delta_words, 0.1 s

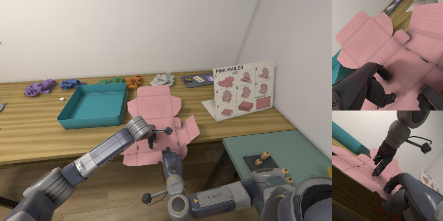R 1 596 303, -7 79 61, -9 -61 78, 25, tips 15 27 124, 24 66 126, 6 66 125, -10 40 66, -22 39 60. L -70 583 385, 1 99 -11, -4 -11 -99, 43, tips 15 -17 124, 24 -75 125, 6 -76 125, -10 -40 66, -21 -39 59. Base. Head -10 43. Camera 603, 0 69 73, 100 0 0

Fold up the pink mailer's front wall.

R up 1 away 1 tipaway 0 close 6t500505500i500495500m500496500r500500500l500500500 L left 1 down 10 near 4 tipnear 2 open 2t500500500i501498500m500498501r500500500l500500500 B500500500 E500500
